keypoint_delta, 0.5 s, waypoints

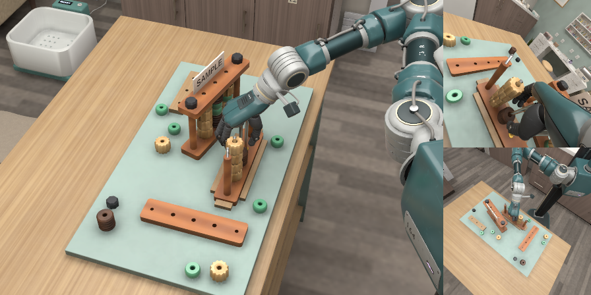R 41 961 938, 0 100 1, -98 0 -20, 37, tips 15 19 124, 24 71 126, 7 72 125, -10 42 56, -22 42 51. Base. Camera 1064, 0 72 69, 100 0 0

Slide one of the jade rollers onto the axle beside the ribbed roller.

R500500500516500503484500497t500493500i500510500m500509500r500498508l501497506 B500500500
